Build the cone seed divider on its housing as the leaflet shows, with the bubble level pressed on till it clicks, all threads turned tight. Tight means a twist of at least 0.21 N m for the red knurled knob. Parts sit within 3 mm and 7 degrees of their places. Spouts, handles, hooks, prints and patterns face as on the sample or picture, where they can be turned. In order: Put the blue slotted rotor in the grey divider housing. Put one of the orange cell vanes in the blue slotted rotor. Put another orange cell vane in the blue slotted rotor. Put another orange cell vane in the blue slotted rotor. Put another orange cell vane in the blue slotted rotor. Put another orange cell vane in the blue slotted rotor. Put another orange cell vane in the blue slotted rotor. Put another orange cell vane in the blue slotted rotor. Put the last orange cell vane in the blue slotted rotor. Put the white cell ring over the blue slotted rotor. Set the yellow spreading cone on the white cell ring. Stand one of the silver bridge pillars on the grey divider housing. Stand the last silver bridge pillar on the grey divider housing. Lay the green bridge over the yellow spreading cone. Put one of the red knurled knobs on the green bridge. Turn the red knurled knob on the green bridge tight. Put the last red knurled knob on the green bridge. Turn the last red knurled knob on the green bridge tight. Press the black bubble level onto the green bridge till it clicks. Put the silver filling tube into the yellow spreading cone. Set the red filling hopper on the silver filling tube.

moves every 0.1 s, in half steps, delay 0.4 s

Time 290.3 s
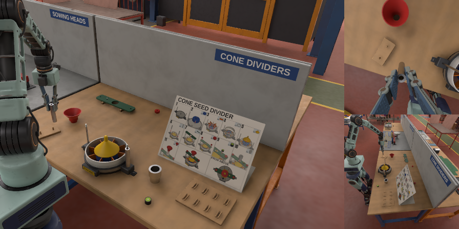C532 R370668537499600500600501498019e383548465

R591462472500520500500
R587478473500518500500
R572498479499516498500
R545516487499510498500
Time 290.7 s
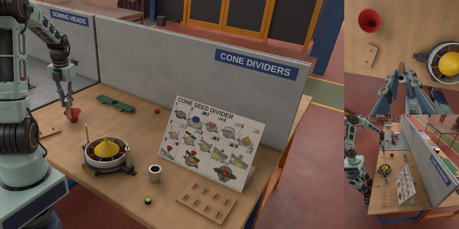C532 R391658531498600501598502482019e390542456

R515522495
R504518498
R501510502
hold
